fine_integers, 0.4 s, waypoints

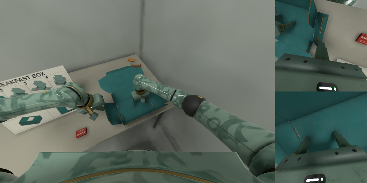R 449 -25 16, -15 -5 -99, -35 94 0, 80. L 349 199 136, 20 -19 -96, -41 88 -26, 0. Base. Head 0 54. Camera 127 0 611, 58 0 -81, 0 -100 0
44942,-2500,1607,5385,-29368,375,8002,34888,19925,13608,-6600,28947,-3445,0,0,0,0,-6,9512

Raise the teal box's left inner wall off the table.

44587,-2596,469,5359,-29183,38,8000,38074,13663,13566,-6766,29937,-3898,0,-7,-3,2,0,9508
